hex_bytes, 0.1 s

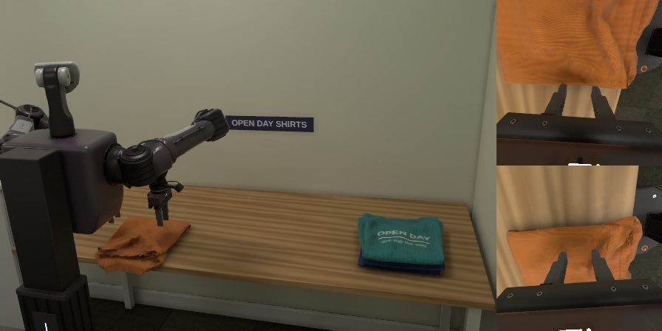R -362 818 1731, 1 100 3, -27 3 -96, 39. L -559 819 1777, 1 100 3, -28 4 -96, 40. Base. Camera 938, -2 33 94, 100 5 0

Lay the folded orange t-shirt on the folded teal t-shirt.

80E72B8007CF7FE801A587FA7307F87E87F1801A3B800800800
